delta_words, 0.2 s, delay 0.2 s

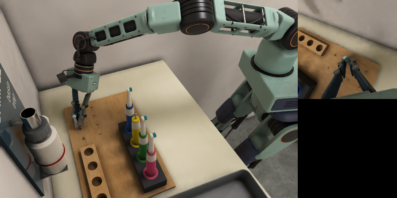R -254 672 561, -20 89 -40, -90 0 44, 12. Base. Camera 721, 0 71 70, 100 0 0

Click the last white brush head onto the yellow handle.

R right 2 up 17 near 4 cw 5 close 12
